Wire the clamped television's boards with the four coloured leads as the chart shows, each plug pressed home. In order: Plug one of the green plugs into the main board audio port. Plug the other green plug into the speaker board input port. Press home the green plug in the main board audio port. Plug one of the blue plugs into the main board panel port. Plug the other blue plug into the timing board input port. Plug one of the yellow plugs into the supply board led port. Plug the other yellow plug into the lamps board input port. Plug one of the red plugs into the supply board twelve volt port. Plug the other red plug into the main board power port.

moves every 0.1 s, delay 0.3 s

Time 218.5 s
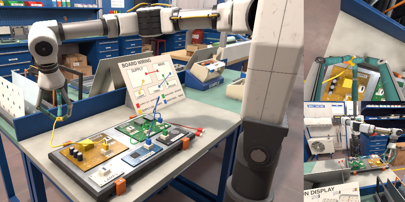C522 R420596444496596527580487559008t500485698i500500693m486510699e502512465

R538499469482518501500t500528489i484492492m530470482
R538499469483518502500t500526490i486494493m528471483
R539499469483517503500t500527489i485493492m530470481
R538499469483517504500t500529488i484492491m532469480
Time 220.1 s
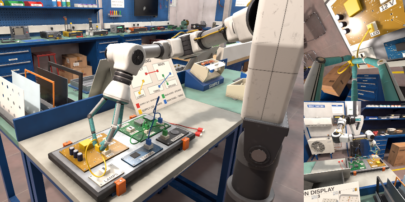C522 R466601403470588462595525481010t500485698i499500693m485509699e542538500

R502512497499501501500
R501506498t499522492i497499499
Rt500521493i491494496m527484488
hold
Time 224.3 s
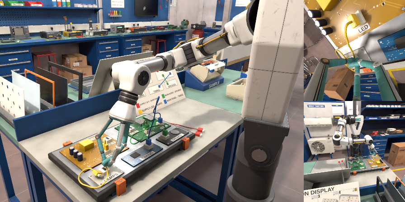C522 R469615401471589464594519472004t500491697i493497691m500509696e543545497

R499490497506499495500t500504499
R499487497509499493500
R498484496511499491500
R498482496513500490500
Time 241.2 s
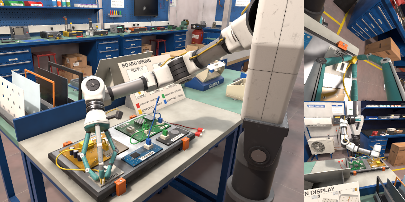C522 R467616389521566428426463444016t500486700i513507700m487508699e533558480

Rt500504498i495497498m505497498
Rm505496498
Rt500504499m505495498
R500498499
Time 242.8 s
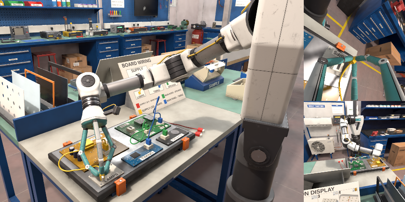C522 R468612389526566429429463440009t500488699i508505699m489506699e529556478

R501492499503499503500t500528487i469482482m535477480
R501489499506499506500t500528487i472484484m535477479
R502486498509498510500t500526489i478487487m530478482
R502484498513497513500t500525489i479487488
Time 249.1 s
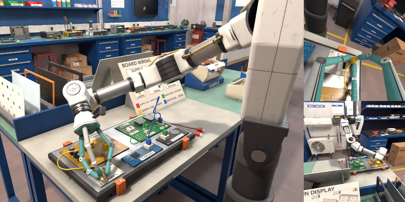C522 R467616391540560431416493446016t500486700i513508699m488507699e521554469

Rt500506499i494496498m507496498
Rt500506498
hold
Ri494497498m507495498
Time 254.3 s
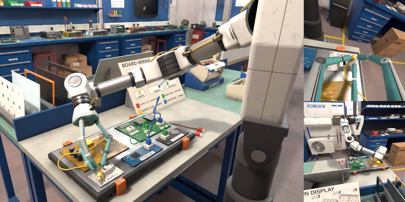C522 R463611395535561429409504459019t500484699i514508700m486508699e522552473

R504507493
R503506494500500502500
R502504495
hold
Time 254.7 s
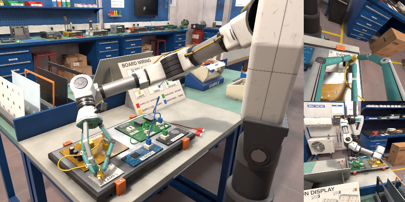C522 R465614393530563428409495458019t500484699i514508700m486508699e526554476

hold
hold
Rt500502500i498499500m502499500
Ri497498499m502499499
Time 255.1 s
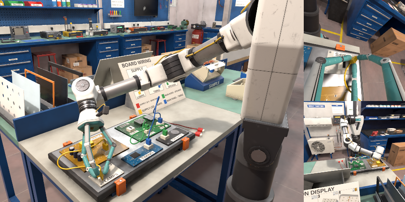C522 R465615392529563428409493458019t500484699i514508700m486508699e527555476

Rt500505498i492495497m507496497
Rt500502500i498499500m502498500
Rt500502499i497498499m503498499
Rt500504499i495497499m505497499
Rt500505499i494497498m506496498
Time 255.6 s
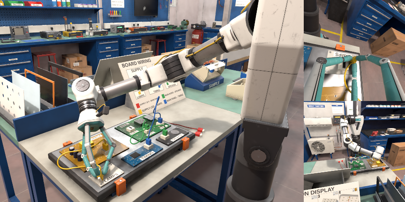C522 R465615392529563428409493458011t500487698i510505698m489507698e527555476

Rt500505499i494497498
Rm506496498
Rt500505498i494497498
hold
Ri493496498
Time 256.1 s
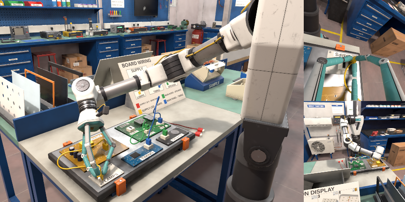C522 R465615392529563428409493458010t500488699i509505699m490506698e527555476

Rt500505499m507495498
hold
R501498499
R501496499
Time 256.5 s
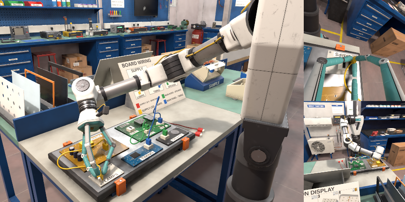C522 R465615392529563428409493458010t500488698i509505699m490507699e527555476

R501493498
R500491498t500506498i493496497m507495497
R500489499
hold
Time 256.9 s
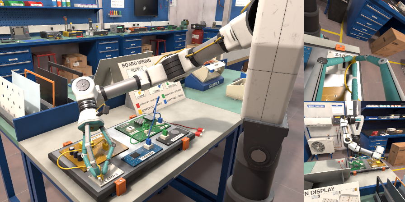C522 R465615392529563428409493458009t500488699i508504699m490507699e527555476

R501495499
hold
hold
hold
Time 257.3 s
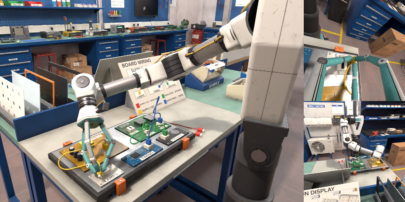C522 R465612392529563428409493458008t500488699i507504698m490507699e527554477

R500495499505497502500
R500491500509494503500
R500487502513491506500
R500488505514488507500
R501489508514486508500
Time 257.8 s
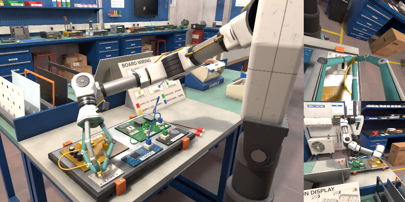C522 R465612392529565430410494457008t500488699i507504698m490507699e526553477

R501491509513484509500
R501492509513482509500
R501493507512481509500
R501494505512480508500
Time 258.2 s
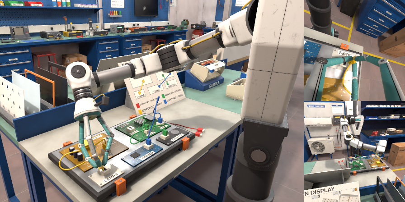C522 R465609395532577444417494444008t500488699i507504698m490507699e521546477

R501496503511480508500
R501497501505477508500
R501498499498474510500
R500498499491467512500
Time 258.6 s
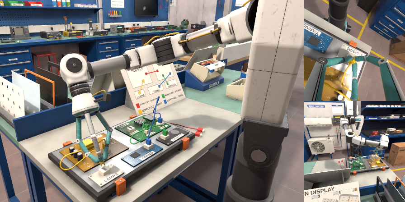C522 R466608399533586462431494427008t500488699i507504698m490507699e516538476

R501499499487461514500
R501499499484455515500
R501499499483452516500
R500499499482450517500
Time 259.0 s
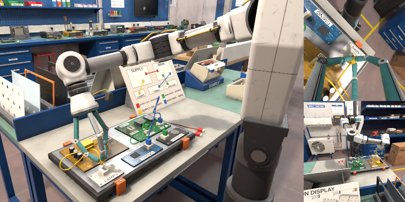C522 R465608400533590470464483408008t500488699i507504698m490507699e513535474

R500499498482450517500
R500499498482449517500
R501499498482449517500
R501499499481449517500
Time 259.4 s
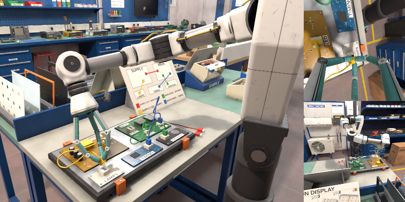C522 R466608400533590470513464408008t500488699i507504698m490507699e513536474

R501499499481450517500
R501499499481450517500
R500499499482450518500
R500499498482449518500
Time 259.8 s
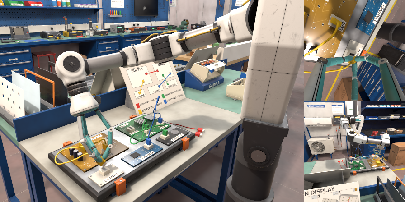C522 R466608400534589470571455446008t500488699i507504698m490507699e513536474

R500499498482449518500
R501499498482449517500
R501499499482449517500
R501499499482449517500
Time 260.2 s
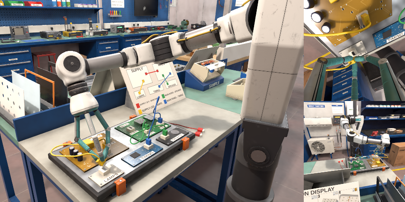C522 R465608400533590470593464496008t500488699i507504698m490507699e514537474

R501499499482450517500
R500499499482452517500
R500499499483455516500
R500499499486461513500
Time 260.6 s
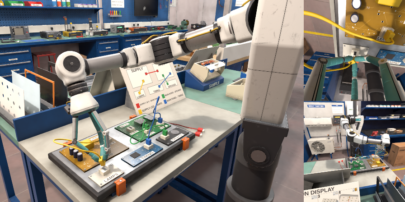C522 R466608400533590471579490560008t500488699i507504698m490507699e514537473

R501499499489468511500
R501499498492477508500
R501499498494484506500
hold
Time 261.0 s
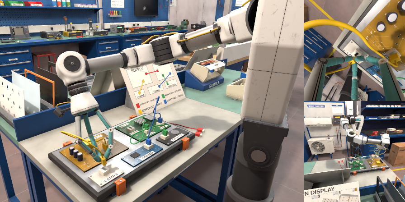C522 R466608400533590470548511587008t500488699i507504698m490507699e514538473

R500499499498496501500
hold
hold
hold
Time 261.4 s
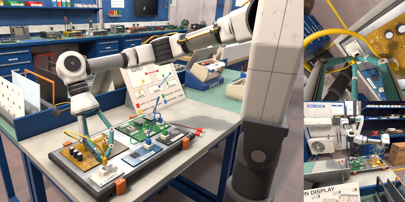C522 R466608400533590470531520593008t500488699i507504698m490507699e514538474

R501504499501500502500
R502507499501500503500
R502508499
R502506499
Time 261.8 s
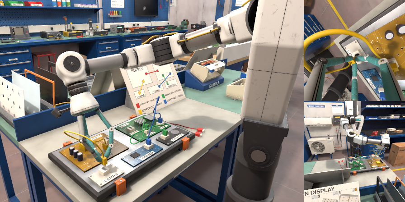C522 R466608400533589470530520593008t500488699i507504698m490507699e514538473

R501505499
R500505499
R500504499
R501503499
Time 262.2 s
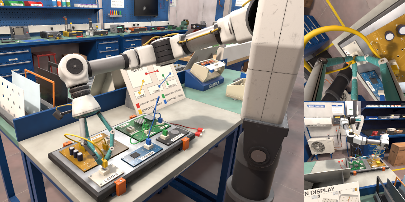C522 R466610400531590470529520593008t500488699i507504698m490507699e515539474

R501502499
hold
hold
R501499498
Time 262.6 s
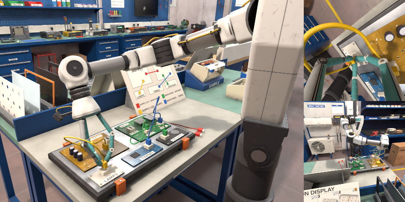C522 R466612400531590470530520593007t500488699i506503698m491507699e515540474

R501497498
R501496499
R500496499
hold
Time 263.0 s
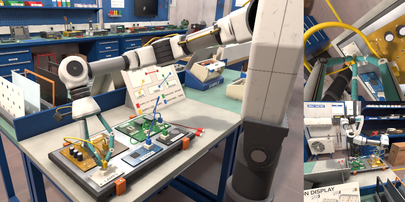C522 R466612400531590470530520593007t500488699i506503698m491507699e515539474

hold
hold
R501498499501500502500
R501498499502500504500
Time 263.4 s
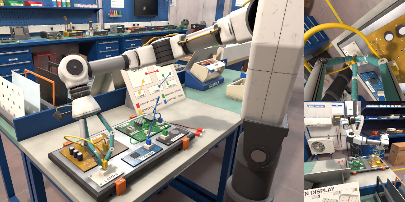C522 R466611400531590470530520593007t500488699i506503698m491507699e515539474

R501499499502500504500
R501501499
R501503499501500501500
R500503499
hold
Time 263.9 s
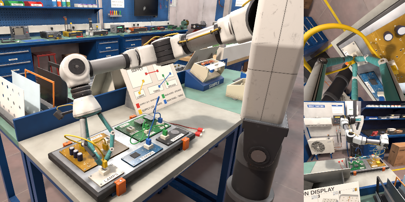C522 R465611400528592472529520594007t500488699i506503698m491507699e515539475

hold
R501501498
hold
hold
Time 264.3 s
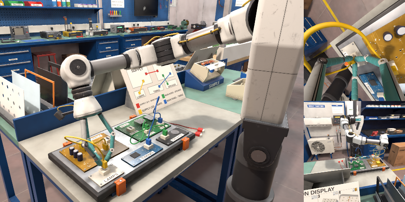C522 R465611400527592472529520594007t500488699i506503698m491507699e516539475

R501500498501500501500t500509497i492496497m510492496
Rt500510497i491495497m511492496
R502500498502500502500
R502500497502500502500
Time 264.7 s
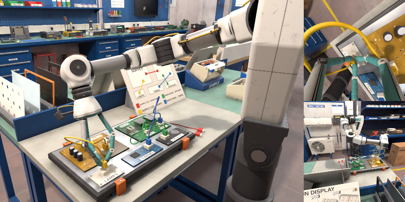C522 R465612400527592472529520594007t500488699i506503697m491507699e516539475

R502501497503500503500
R502501497
hold
hold
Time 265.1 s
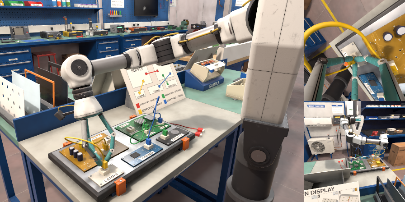C522 R466612400526593474528518594006t500489699i505503698m491507699e516538476

hold
R501501498499500499500t500514495i485492493m517488492
R501502498498500498500t500516494i484491492m519487491
R501502498498500497500i484491492
R501502499497500497500
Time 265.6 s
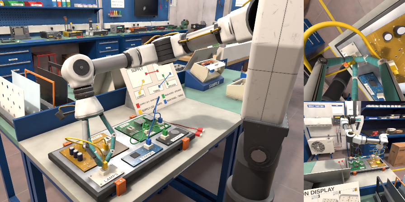C522 R466612400524594475528518594006t500489699i505503697m491507699e516538476

R501503499497500497500
R501503498497500497500
R501503498497500497500
R501503498497500497500
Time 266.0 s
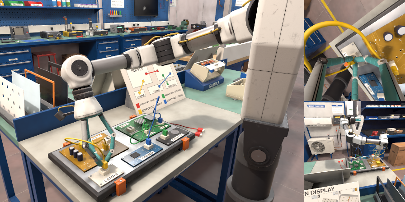C522 R466612400526593473529519594004t500490698i504502697m492507698e516539475

R502503498
hold
hold
R503503497t500518493i481489491m522484489
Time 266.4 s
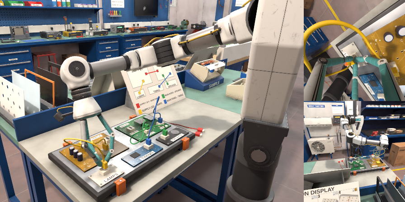C522 R465612400530591470530522593004t500490698i504502696m492508698e516540475

R503504497t500522491i477487488m526482486
R503505496i477486488m527481486
R504505496t500522491
R504506496i477486488
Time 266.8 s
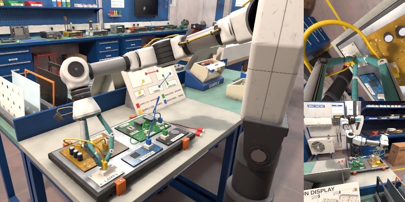C522 R465612400530590469530522593004t500490698i504502696m492508698e516540475

R504506495
hold
hold
R505504495502500501500
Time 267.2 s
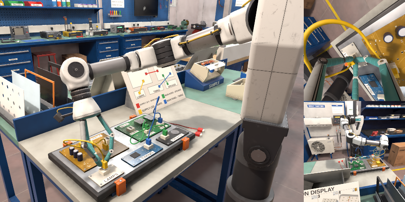C522 R465613400530590469530522593003t500491697i503502696m493508698e516540475

R505503495504500502500t500520492i478487489m525481487
R504502495506500503500
R504502495506501504500i479487490m524481488
R503501495507501504500
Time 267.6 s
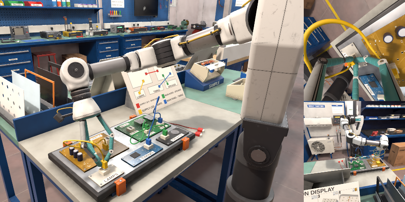C522 R465613400530590469530522593003t500491697i503502696m493509698e516540474

R503501495507501504500
R503501496507501504500
R502500496507501504500t500519493i480488490m522481488
hold
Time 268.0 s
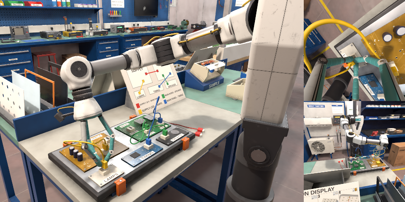C522 R465613400525593475530517594003t500491697i503502696m494509698e515539475

R502501497503500502500
hold
hold
hold
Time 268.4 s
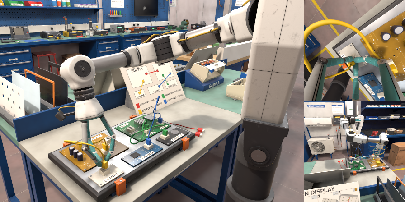C522 R465613400521596481530512595002t500491697i503502696m494509698e514536475

R503501498502502502500t500522491i477486488m526479485
R504501497504503504500i476486487
R504501496506505506500m527479485
R504501495507505507500t500523491
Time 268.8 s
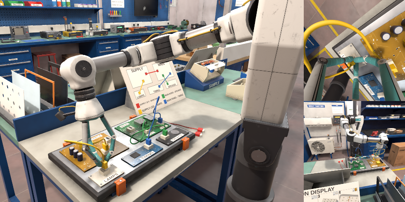C522 R465613400520596482530511595002t500491697i503502696m494509698e514536475

R504503496506504505500
R504504496504502503500
R503506497503500502500
R503507497
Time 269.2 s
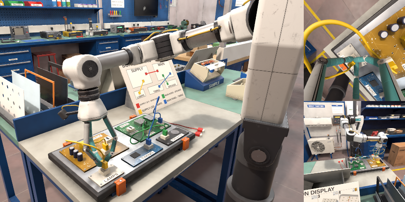C522 R465613400513598487534508594002t500491697i503501696m496510698e514535476

R504508497502499501500
R502504497502500501500t500520492i478489489
hold
R501500498t500498503i504504505m494493504
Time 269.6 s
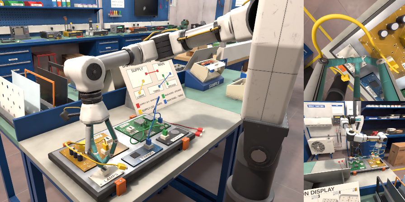C522 R466615400510599491535505594000t500495696i500498694m503509696e514535475

hold
Rt500501501i503503504m496492502
R500499499t500506500i502502503
hold
